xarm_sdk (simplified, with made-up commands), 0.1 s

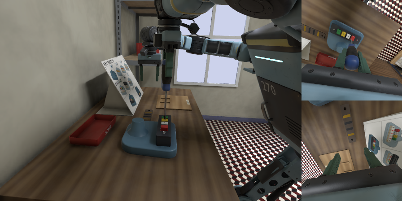R 574 -257 183, -1 0 -100, 100 0 -1, 66. L 487 60 270, -1 0 -100, -20 98 0, 29. Base. Camera 487 644 364, 8 -95 -31, -100 -9 2
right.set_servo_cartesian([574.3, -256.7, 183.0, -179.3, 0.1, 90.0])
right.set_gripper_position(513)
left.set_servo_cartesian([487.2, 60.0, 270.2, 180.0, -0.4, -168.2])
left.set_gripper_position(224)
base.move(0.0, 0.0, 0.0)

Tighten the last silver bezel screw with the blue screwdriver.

right.set_servo_cartesian([574.1, -256.4, 183.1, -179.3, 0.1, 90.0])
left.set_servo_cartesian([488.1, 78.1, 269.2, 179.5, -0.2, -141.2])
left.set_gripper_position(0)
base.move(0.0, 0.1, 0.0)
